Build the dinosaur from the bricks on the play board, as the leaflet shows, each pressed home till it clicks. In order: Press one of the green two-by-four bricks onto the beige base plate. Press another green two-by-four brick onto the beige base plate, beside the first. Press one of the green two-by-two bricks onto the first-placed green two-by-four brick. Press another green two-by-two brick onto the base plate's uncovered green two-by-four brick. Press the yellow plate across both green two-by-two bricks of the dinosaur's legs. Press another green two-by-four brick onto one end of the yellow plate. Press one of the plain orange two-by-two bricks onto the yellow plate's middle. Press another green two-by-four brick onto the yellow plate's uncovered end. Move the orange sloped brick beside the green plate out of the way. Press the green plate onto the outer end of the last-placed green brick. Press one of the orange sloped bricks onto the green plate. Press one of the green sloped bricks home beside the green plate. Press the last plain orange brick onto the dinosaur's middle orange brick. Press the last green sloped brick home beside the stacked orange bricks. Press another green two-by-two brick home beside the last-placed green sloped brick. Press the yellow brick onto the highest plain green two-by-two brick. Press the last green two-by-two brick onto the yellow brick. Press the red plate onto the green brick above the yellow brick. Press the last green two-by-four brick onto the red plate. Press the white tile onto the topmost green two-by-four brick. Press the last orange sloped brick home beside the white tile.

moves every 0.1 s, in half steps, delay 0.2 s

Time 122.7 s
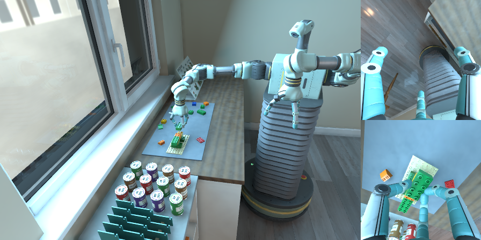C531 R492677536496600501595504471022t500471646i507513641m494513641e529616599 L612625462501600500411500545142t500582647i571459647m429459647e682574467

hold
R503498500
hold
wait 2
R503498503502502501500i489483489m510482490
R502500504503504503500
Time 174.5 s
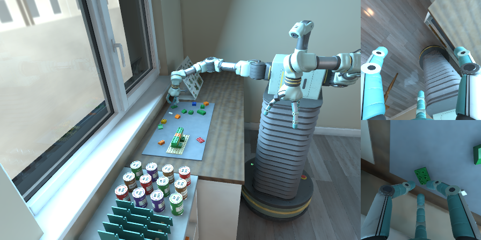C531 R477691647481595524461516409026t500479647i518510647m482510647e555622654 L612625463501600500411500545142t500582647i571459647m429459647e682574468

R499512507t500505500i495497500m505497500
R501510506t500505500i494497500m505497500
R499508504t500505500i494497499m506497499
R500508503t500505500i494497499m506497499
R502510501t500505500i495497500m505497500
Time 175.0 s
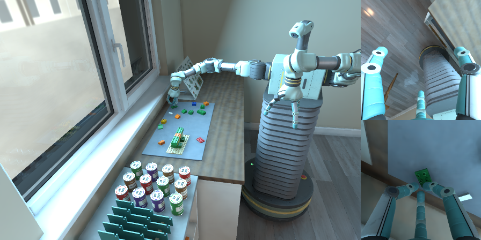C531 R476694648481595524461516409010t500486647i511506647m489506647e554623653 L612625463501600500411500545142t500582647i571459647m429459647e682574468

R503512503t500505500m504498500
R504512501t500502499i497498498m503498498
R503508500t500505497i493496496m507496496
R503504500t500506497
hold
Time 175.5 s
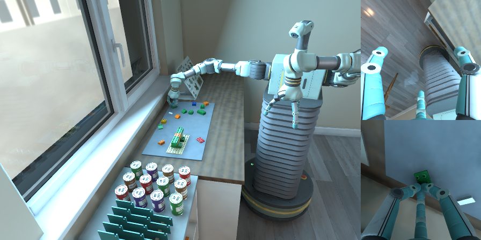C531 R476696648481595524461516409000t500492648i507504648m493504648e554624653 L612625463501600500411500545142t500582647i571459647m429459647e682574468

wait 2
Rt500510495i488493493m513494493
R504500501t500515492i481489488m519490488
R507500501t500516491i480489486m521490486
R510500498
R516498493m520490487
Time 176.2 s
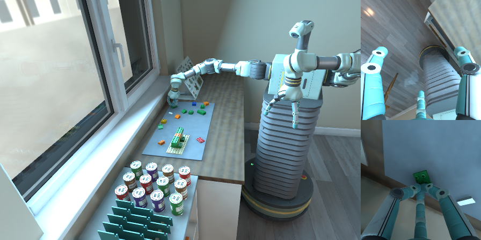C531 R476697648481595524461515409000t500493647i505503647m494502647e553624652 L612625462501600500411500545142t500582647i571459647m429459647e682574468

R522498489
R527498486
R528498484
R525500485i482489487
R520500488
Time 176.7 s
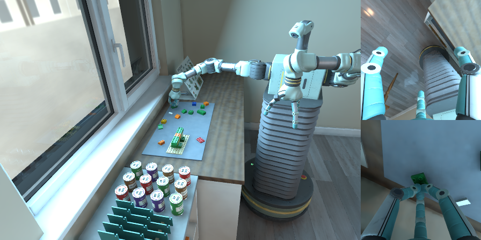C531 R478697647481595525461516409000t500493647i504503647m494502647e555624654 L612625463501600500411500545142t500582647i571459647m429459647e682574468

hold
hold
hold
Rt500513493i484491489m517492489
Rt500505497i493496495m508496495
Rt500503498i496497497m505497497
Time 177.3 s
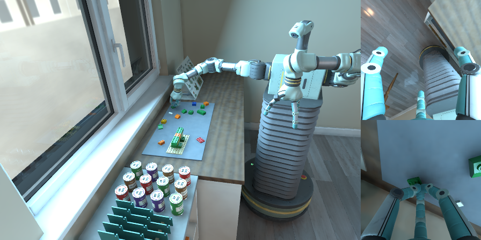C531 R481697645481595524461516409000t500493647i505503647m494502647e556623655 L612625463501600500411500545142t500582647i571459647m429459647e682574468

Rm505497497
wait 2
R503492500
R503486500
R503476500e498500499
R504466501m505497497
R503462500
R503460500
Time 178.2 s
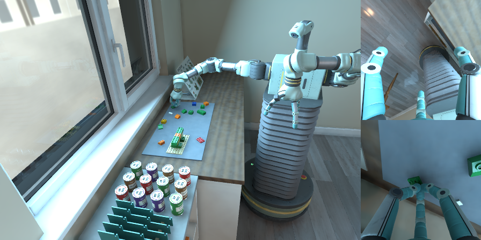C531 R481696645481595524461516409000t500492647i506503647m493503647e556623655 L612625463501600500411500545142t500582647i571459647m429459647e682574468

R502462501i495497497
R503464503
R502472501
hold
hold
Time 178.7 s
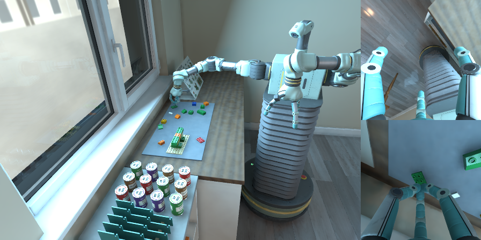C531 R481689644481595524461515409000t500492647i506503647m493503647e557621656 L612625463501600500411500545142t500582647i571459647m429459647e682574468

hold
Rt500504498
Ri496497497
Rt500503498m505498497
Rt500492502i506502502m495503502
Rt500472507i522512507m478513507
Rt500442504i545525506m454527505
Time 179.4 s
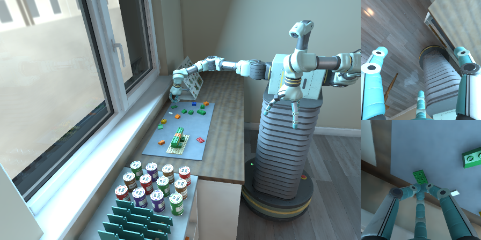C531 R481688644481595524461516409000t500492647i506503647m493503647e557620656 L612625463501600500411500545142t500582647i571459647m429459647e682574468

Rt500440498i555532499m445533498
Rt500462495i541524495m457526493
Rt500480494i525516492m475515493
Rt500490496i511507495
hold
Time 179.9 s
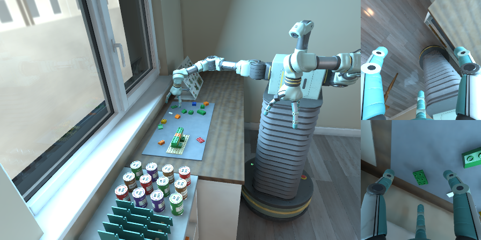C531 R481688644481595524461516409127t500426650i561534652m439535651e557620656 L612625463501600500411500545142t500582647i571459647m429459647e682574468

hold
Rt500507501i497498500m504498500
Rt500515501i489494500m511494500
Rt500513500
Rt500509499i491496499m508495499
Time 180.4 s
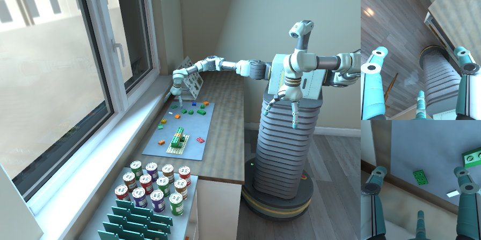C531 R481688644481595524461516409142t500418646i570540647m429540647e557620656 L612625463501600500411500545142t500582647i571459647m429459647e682574468

Rt500505499i491495499m508495499
Rt500505500i491495500m509495500
Rt500505500i490494500m510495500
Rt500507500i490494500m510494500
Rt500508500i490494500m510494500
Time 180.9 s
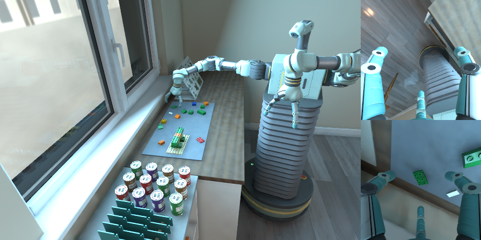C531 R481688644481595524461516409111t500435647i554531647m445531647e557620656 L612625463501600500411500545142t500582647i571459647m429459647e682574468

Rt500508500i490494499m510494500
Rt500508500i490494495m510494496
Rt500508500i490494491m510494492
Rt500508500i490494487m511494487
Rt500512495i496498494m504498494
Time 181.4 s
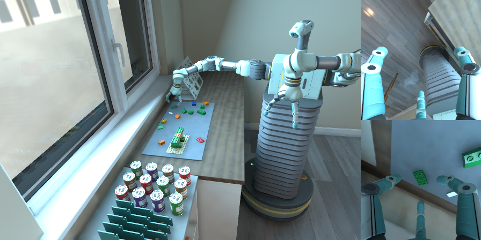C531 R481688644481595524461516409079t500447647i538522645m461522646e557620656 L612625463501600500411500545142t500582647i571459647m429459647e682574468

Rt500512491i497498495m504498494
Rt500511489
Rt500507495i497498498m503499498
Rt500504501i494497497m506497497
Rt500499501i500501500m500500499
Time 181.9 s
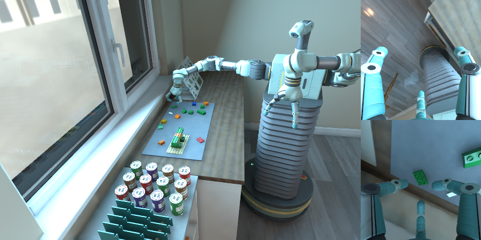C531 R481688644481595524461516409051t500464638i528516633m472516634e557620656 L612625463501600500411500545142t500582647i571459647m429459647e682574468

Rt500501495i502501500
Rt500501495m497501501
hold
hold
hold
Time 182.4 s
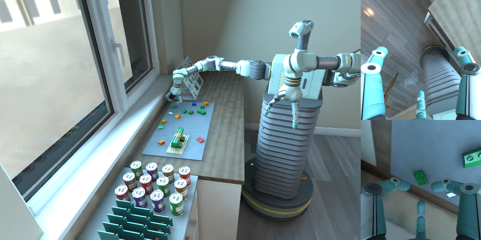C531 R481688644481595524461516409047t500468633i527516632m473516632e557620656 L612625463501600500411500545142t500582647i571459647m429459647e682574468

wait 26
R504494501
R504480501
R504458501
R504420501497504500500
R504390501493512499500e497468497
R507384504484530497500
R512398504475548495500
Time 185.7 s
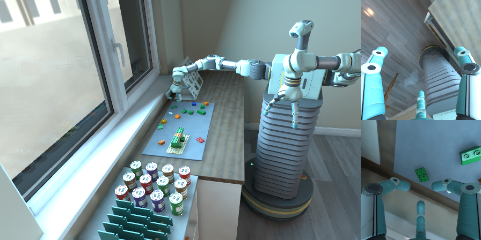C531 R481681645481595524460515410048t500468633i528516632m473516633e557619657 L612625463501600500411500545142t500582647i571459647m429459647e682574468

R515432504465568492500
R516462505460580488500
R516492505463580485500
R515518504469570485500
R513554503479550488500
